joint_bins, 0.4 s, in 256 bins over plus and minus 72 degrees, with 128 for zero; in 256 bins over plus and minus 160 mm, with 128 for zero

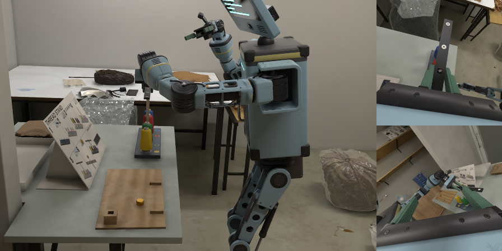R joints 34 59 31 125 -58 73 14, 325 -306 510, 48 87 -13, 77 -49 -41, 110. L joints 90 14 -68 78 -88 70 -23, 526 -66 273, 8 -63 -77, -99 -12 0, 25. Torso joints 511. Base. Camera 268 1682 724, 3 -94 -33, -100 -5 5

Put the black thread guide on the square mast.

128 128 128 128 128 128 128 255 127 128 128 129 127 127 128 0 128 128 128 128
